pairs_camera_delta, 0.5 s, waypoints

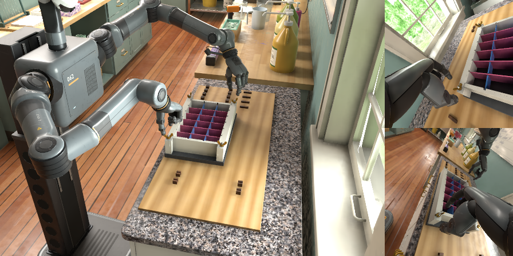R -87 -3 1321, -1 83 56, 51 -48 72, 28, tips 17 16 123, 26 77 125, 6 44 75, -13 40 66. L 181 -166 1571, 2 84 55, -57 -44 69, 28, tips 17 -16 124, 26 -77 125, 6 -44 74, -13 -40 66. Base. Camera 874, 0 -84 -55

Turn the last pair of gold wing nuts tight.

R: position x=-14 y=+36 z=-115 rotation rx=-0.8 ry=+25.9 rz=+16.8 grip=+19 thumb thumb_x=+0 thumb_y=-13 thumb_z=+0 index index_x=+1 index_y=+12 index_z=+0 middle middle_x=+0 middle_y=+0 middle_z=+0 ring ring_x=+0 ring_y=+0 ring_z=+0 | L: position x=-51 y=-92 z=+27 rotation rx=+0.0 ry=-2.6 rz=-0.1 grip=+18 thumb thumb_x=+0 thumb_y=+13 thumb_z=+0 index index_x=+1 index_y=-11 index_z=+0 middle middle_x=+0 middle_y=+0 middle_z=+0 ring ring_x=+0 ring_y=+0 ring_z=+0 | base forward=+0 left=+0 turn_left=+0.0
